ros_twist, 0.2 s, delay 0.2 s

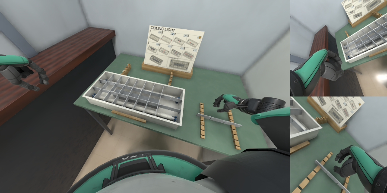R 276 -478 124, 6 -1 -100, 95 -29 6, 15, tips 15 32 124, 24 62 125, 6 62 125, -10 40 66, -21 38 59. L 408 309 340, 0 0 -100, -94 35 0, 18, tips 15 -30 124, 24 -63 125, 6 -64 125, -10 -40 66, -21 -40 59. Base. Head -12 51. Camera 86 -15 594, 60 -13 -79, -20 -98 1

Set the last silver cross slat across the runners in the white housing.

right_twist: {linear: {x: -0.054, y: -0.067, z: -0.156}, angular: {x: 0.01, y: -0.04, z: -0.36}}
right_gripper: {position: 0.015}
right_thumb: {thumb_x: 0.000, thumb_y: 0.000, thumb_z: 0.000}
right_index: {index_x: 0.000, index_y: 0.000, index_z: 0.000}
right_middle: {middle_x: 0.000, middle_y: 0.000, middle_z: 0.000}
right_ring: {ring_x: 0.000, ring_y: 0.000, ring_z: 0.000}
right_little: {little_x: 0.000, little_y: 0.000, little_z: 0.000}
left_twist: {linear: {x: 0.000, y: 0.000, z: 0.000}, angular: {x: 0.00, y: 0.00, z: 0.00}}
left_gripper: {position: 0.018}
left_thumb: {thumb_x: 0.000, thumb_y: 0.000, thumb_z: 0.000}
left_index: {index_x: 0.000, index_y: 0.000, index_z: 0.000}
left_middle: {middle_x: 0.000, middle_y: 0.000, middle_z: 0.000}
left_ring: {ring_x: 0.000, ring_y: 0.000, ring_z: 0.000}
left_little: {little_x: 0.000, little_y: 0.000, little_z: 0.000}
cmd_vel: {linear: {x: 0.000, y: 0.000}, angular: {z: 0.00}}
head: {pan: 0.00, tilt: 0.00}
